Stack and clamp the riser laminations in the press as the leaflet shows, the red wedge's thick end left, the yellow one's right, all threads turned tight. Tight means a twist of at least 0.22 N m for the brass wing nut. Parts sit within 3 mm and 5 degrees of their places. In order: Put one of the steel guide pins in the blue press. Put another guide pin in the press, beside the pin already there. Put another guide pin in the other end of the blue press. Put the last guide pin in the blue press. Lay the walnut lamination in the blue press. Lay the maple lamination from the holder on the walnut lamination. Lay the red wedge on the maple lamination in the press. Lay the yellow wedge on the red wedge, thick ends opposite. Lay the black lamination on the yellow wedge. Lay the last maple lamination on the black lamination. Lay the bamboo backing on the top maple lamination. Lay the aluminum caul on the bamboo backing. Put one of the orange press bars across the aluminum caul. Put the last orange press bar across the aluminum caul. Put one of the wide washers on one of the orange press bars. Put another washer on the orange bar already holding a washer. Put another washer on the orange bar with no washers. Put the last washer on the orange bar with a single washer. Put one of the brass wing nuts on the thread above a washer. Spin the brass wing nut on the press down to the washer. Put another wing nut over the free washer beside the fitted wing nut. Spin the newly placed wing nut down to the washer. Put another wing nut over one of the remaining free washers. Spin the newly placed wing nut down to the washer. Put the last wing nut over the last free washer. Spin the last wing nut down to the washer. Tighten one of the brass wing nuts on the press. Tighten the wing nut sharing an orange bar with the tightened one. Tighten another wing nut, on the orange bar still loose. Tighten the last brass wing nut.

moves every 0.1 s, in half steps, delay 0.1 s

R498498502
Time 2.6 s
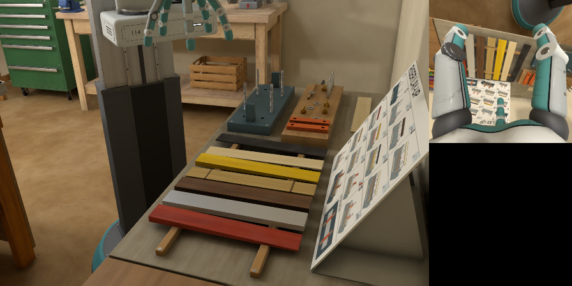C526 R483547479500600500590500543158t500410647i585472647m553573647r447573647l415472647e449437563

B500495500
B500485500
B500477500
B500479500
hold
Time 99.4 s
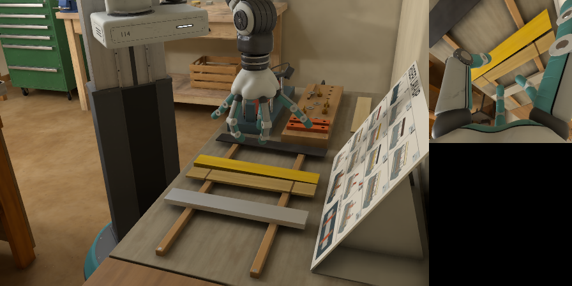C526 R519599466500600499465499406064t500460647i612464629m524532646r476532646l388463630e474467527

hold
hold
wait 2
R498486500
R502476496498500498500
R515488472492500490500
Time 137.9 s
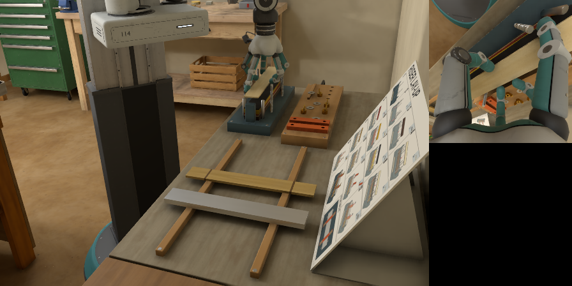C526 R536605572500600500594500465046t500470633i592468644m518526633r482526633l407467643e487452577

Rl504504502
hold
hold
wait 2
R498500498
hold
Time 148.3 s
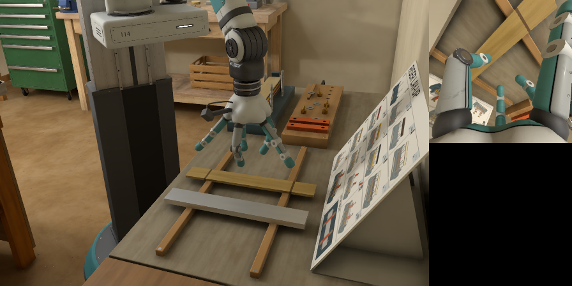C526 R513614462500600500542500591063t500460646i611464631m524532646r476532646l387464629e475476519

R491518464498486500500
R493520482498494500500
R496516494
R498508500
hold
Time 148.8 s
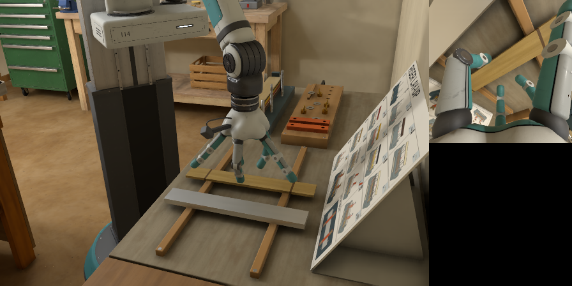C526 R512619457500600500536500593063t500460646i611464631m524532646r476532646l387464629e475481516

R498498502
R498498502500498500500
hold
hold
R498504500t500501500i501499498m499500500
R500510500t500503500m498498500r502497500
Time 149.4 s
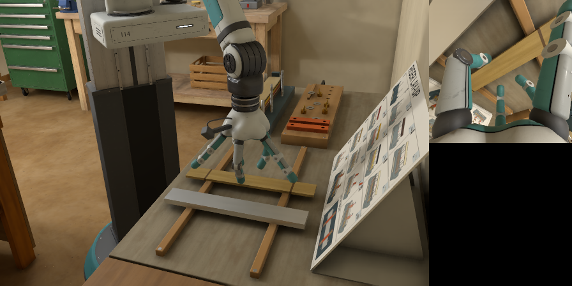C526 R513619457500600500535500594063t500460646i611464631m524532646r476532646l387464629e475482516

R502516502i501499499r501498500l501500501
R502520502t500500501i503499497m500500501r500500501l500499500
R500520502t500501500m499499500r501498500
R498516502t500505499i502499498m498497499r502497499l501500501
R496508502t500502500i502499498m499499500r501499500l500501500
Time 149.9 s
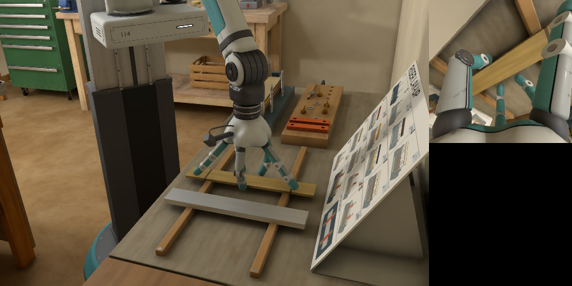C526 R513624457500600500535500594060t500462647i610464631m523531647r477531647l387463629e476485515

Rt500502499m499498499r501498499
Rt500498501i503499497m500500501r500500501l499500499
R498498500t500501500i502500498
Rt500504501m498497501r502497501l498499498
Rt500509500m495494500r505494500l498499498
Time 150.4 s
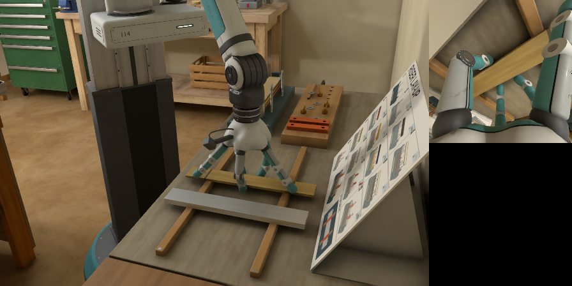C526 R513625457500600500535500594054t500466647i611464631m521529647r479529647l389464631e476486514

Rt500511500i502499498m494491500r506492500
Rt500501500m499499500r502498500
Rt500505497i502499498m498496498r502496498l500500499
Rt500510494i499500501m495492495r504492495l503501502
Rt500515493i495502504m494489494r506489494l506502505
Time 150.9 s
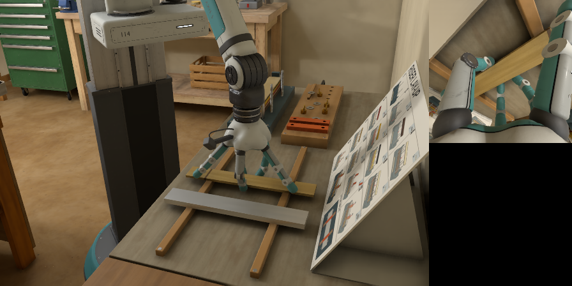C526 R513625457500600500535500594047t500469647i611464631m518526647r482526647l389464631e476486514

Ri493502506r505490495l506502505
Ri493502505l504501503
Ri494502505m496490496l503501502
Ri494502504
Ri494502504m497490496r503490496
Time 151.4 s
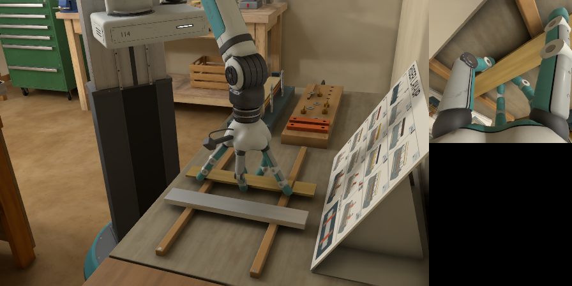C526 R513625457500600500535500594045t500469647i602467638m517525646r483525646l402468641e476486514

R498494502t500515494i496501502l499500499
R498482502i496502503
R498464502i495502503
R498440504
R500424512500504498500t500514494i498502501m497488496r503489496
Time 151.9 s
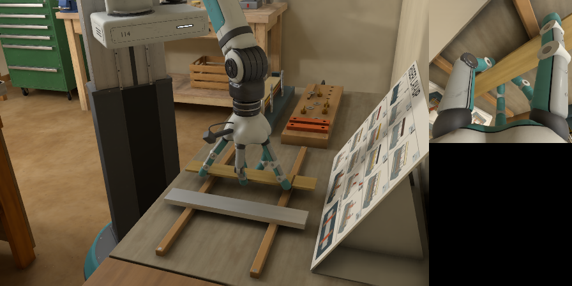C526 R513618457500600499535501594045t500470646i596468642m517526646r483526646l404468643e475481516

R507430546502518500500i498502501r502488496
R514448582502532500500i497502502m498488496
R519462605500540500500
R521466615500544500500
R521468617502546500500
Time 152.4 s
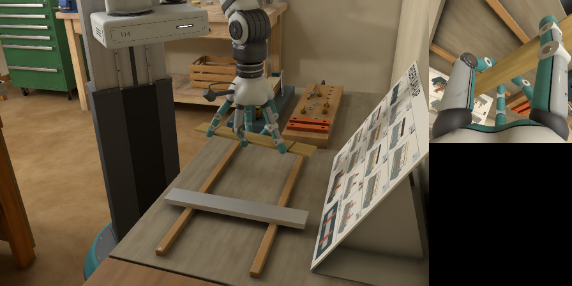C526 R517605476500600499558500582045t500470646i594468643m517526646r482526646l404468643e475467527

R521468615502546500500
R521468617502546500500
R521468617502544500500
R521468617502544500500m499487496r502488496
R521470617502546500500
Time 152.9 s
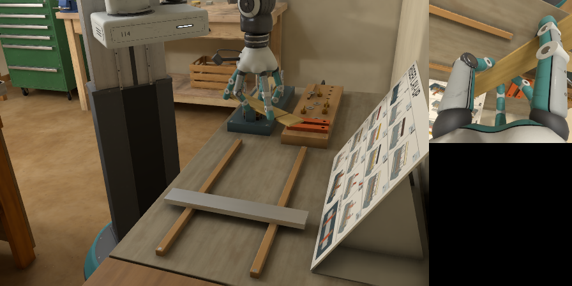C526 R524596511500600499589500546045t500470646i594468643m517526646r482526646l404468643e475452549

R520476619502546498500
R520482619502546498500
R522488619502548500500
R522492621502548500500r501488496
R522496621502546500500
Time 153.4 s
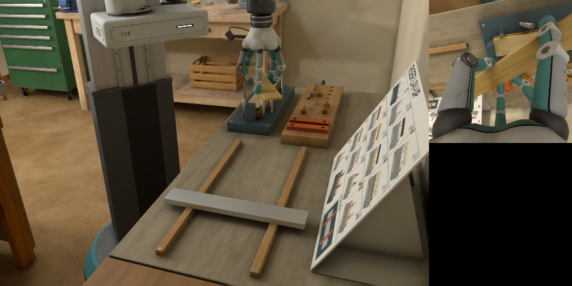C526 R530592543500600499600500503045t500470646i594468643m518525646r482525646l404468643e475446566

R522498619502546500500
R521502609502542498500
R517506595502536498500
R512516564502526500500
R507528536502516500500
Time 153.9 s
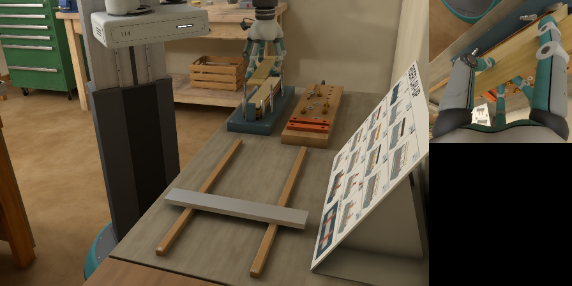C526 R535593569500600499595500469045t500470646i594468643m518525646r482525646l404468643e477446576

R504536516m500487496r500488496
R500536504
R498532500
R498524500
R498512500
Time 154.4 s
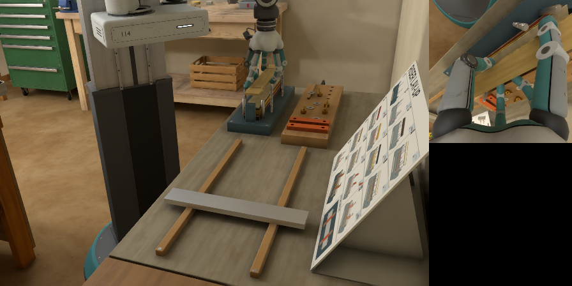C526 R536603572500600500594500465045t500470647i594468643m518525646r482525646l404468643e486451577

hold
hold
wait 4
R496504502496500502500
R496510502490500504500m501487497r499488497
R496512500
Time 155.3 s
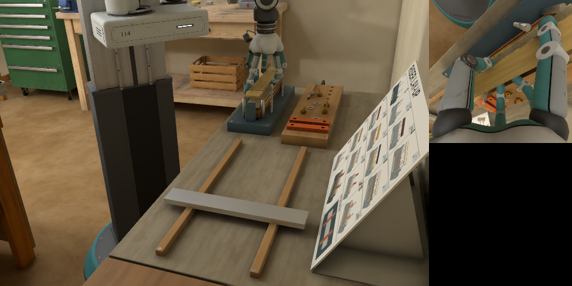C526 R536604572499600499594500465045t500470647i594468643m518525646r482525646l404468643e487452577

R498510500
R498506502
R498502504
R498502502502500498500
R498504500
